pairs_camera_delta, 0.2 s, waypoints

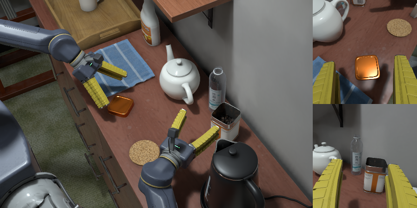R 132 55 1449, 57 -65 51, 82 42 -38, 90. L -138 -41 1628, 71 63 31, -39 72 -57, 110. Camera 1279, -7 -65 -76

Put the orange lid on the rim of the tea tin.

R: position x=+14 y=+7 z=+11 rotation rx=-4.8 ry=+2.1 rz=+8.5 grip=-1 | L: position x=+0 y=+0 z=+0 rotation rx=+0.0 ry=+0.0 rz=+0.2
